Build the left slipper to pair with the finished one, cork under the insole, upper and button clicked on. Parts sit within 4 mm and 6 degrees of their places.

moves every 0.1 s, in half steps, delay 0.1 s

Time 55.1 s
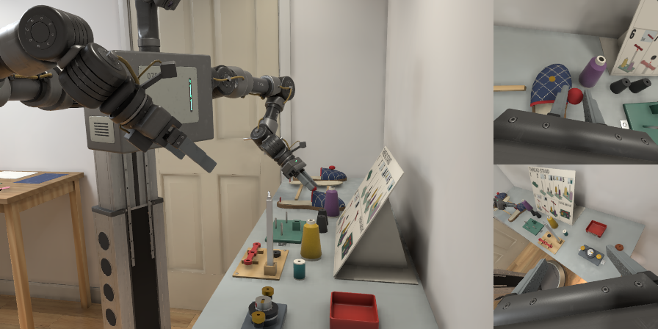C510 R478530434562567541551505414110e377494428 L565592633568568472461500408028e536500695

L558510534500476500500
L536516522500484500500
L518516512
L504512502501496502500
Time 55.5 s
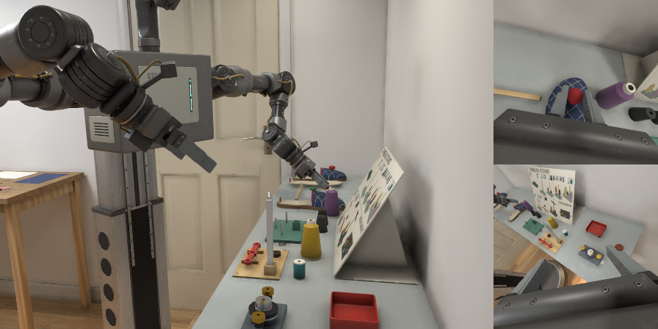C510 R478530434562567541551505414110e377494428 L575594639571568482475500403028e536500695

hold
L499500498500500500500
hold
hold
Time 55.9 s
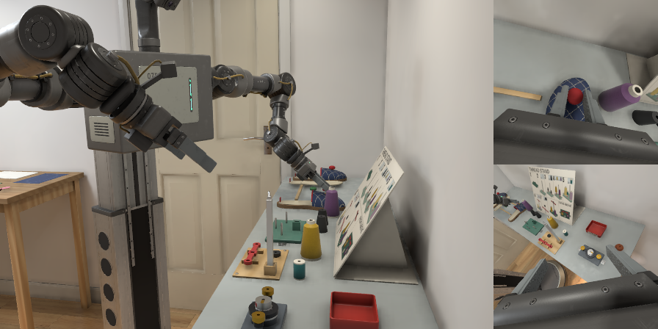C510 R478530434562567541551505414110e377494428 L576595639571568483477500403028e536500695

hold
L500502500
L498506501502500499500
L498510501
L500510500
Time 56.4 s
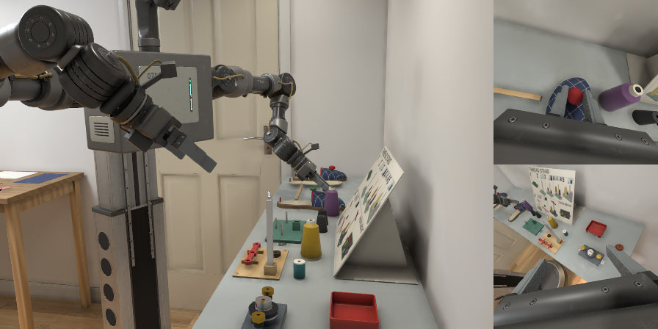C510 R478530434562567541551505414110e377494428 L576596639571568483476500403028e537501694

L500512500
L500514500
L498516501
L500522500
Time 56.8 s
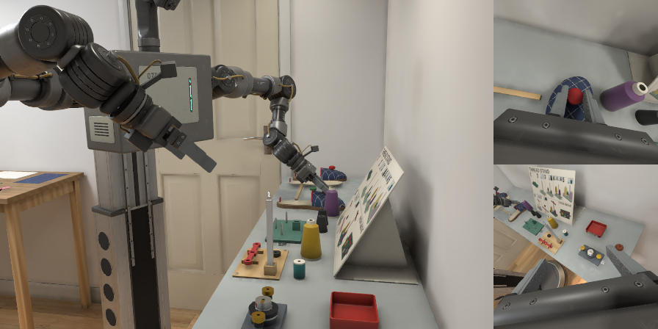C510 R478530434562567541551505414110e377494428 L576598639572567483476501403028e537503694

L500528500
L500532500
hold
hold
